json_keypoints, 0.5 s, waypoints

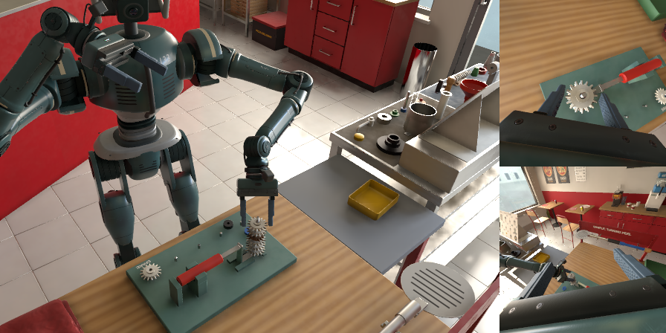R 438 -87 587, 69 62 -37, 70 -70 14, 110. L 536 149 146, 53 -26 -81, -43 -90 1, 64. Base. Camera 1228 -327 977, -67 43 -61, 50 86 5
{"right": {"points": [355.0, -161.2, 631.3, 393.0, -41.5, 577.9, 483.9, -132.6, 596.5]}, "left": {"points": [472.6, 179.9, 243.4, 517.8, 111.3, 146.4, 553.7, 186.9, 145.9]}, "base": [0.0, 0.0, 0.000]}

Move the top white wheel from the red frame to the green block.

{"right": {"points": [355.1, -161.3, 631.2, 393.1, -41.6, 577.8, 484.0, -132.7, 596.5]}, "left": {"points": [471.6, 179.3, 250.2, 521.4, 119.0, 153.2, 549.2, 180.2, 152.7]}}
